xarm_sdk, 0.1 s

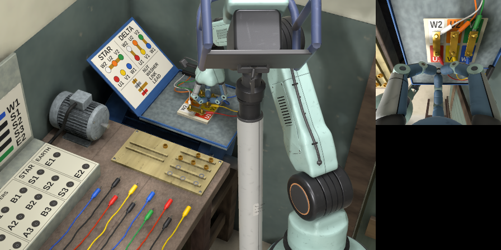R 519 48 71, 0 2 -100, 19 -98 -1, 10, tips 0 -12 132, 11 7 133, -12 7 132. Base. Camera -847 685 1344, 68 -28 -67, -37 -93 2
arm.set_servo_cartesian([519.2, 47.7, 71.5, -179.2, -0.4, 11.1])
arm.set_gripper_position(59)
arm.move_thumb(0.0, -12.1, 132.2)
arm.move_index(11.3, 6.9, 132.7)
arm.move_middle(-11.7, 6.6, 132.4)
base.move(0.0, 0.0, 0.0)

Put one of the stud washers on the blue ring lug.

arm.set_servo_cartesian([558.7, 20.8, 63.5, -179.5, -1.0, 11.1])
arm.set_gripper_position(0)
arm.move_thumb(0.0, -8.9, 130.2)
arm.move_index(6.5, 3.9, 129.4)
arm.move_middle(-7.6, 4.5, 130.0)
